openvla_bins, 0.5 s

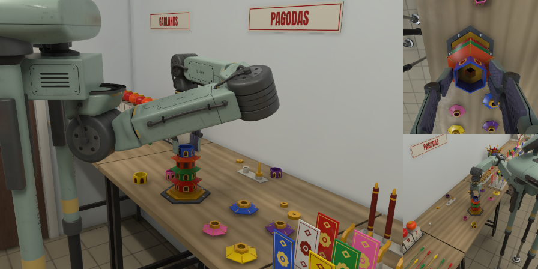R -50 36 1157, -1 96 27, 84 -14 53, 56. Base. Camera 507, 1 -96 -27

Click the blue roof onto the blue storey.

144 107 112 128 131 129 105 128 128 128
